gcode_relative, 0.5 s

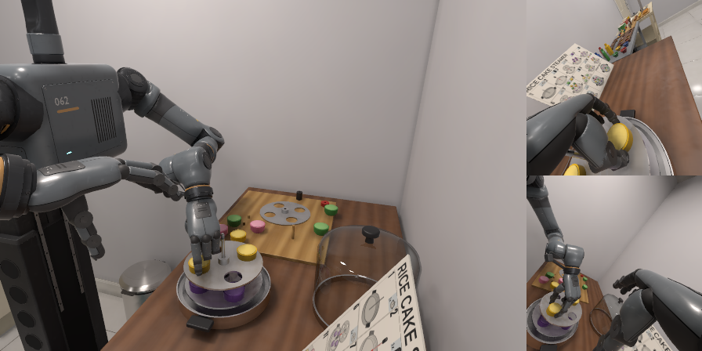R 435 -290 332, 25 44 -86, 44 75 50, 96, tips 17 -13 122, 29 106 123, 6 107 125, -18 107 121. L 435 -86 115, 1 0 -100, -57 82 -1, 28, tips 17 -14 123, 26 -72 125, 6 -45 64, -14 -42 56. Base. Camera 705 -627 544, -22 91 -35, 97 24 1

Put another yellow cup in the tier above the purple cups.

T2 G91 G1 X0.1 Y-0.1 Z-1.6 A0.0 B0.0 C0.0 S13.3
T2 M100 (thumb) -0.6 5.9 1.0
T2 M100 (index) 0.5 -5.7 0.8
